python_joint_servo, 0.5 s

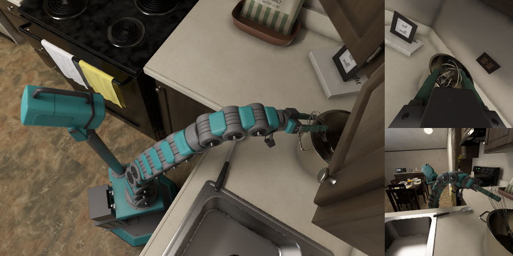R joints -17 7 8 5 -24 21 -27, 733 -64 1134, 95 -12 -30, 4 -88 47, 52. Torso joints 198. Camera 240 -348 1961, 10 40 -91, 97 -24 0
arm.servo_j([-0.294, 0.126, 0.132, 0.086, -0.418, 0.371, -0.468])
arm.gripper.move(0.052)
torso.move(0.198)

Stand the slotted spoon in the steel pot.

arm.servo_j([-0.293, 0.124, 0.131, 0.090, -0.421, 0.365, -0.458])
arm.gripper.move(0.079)
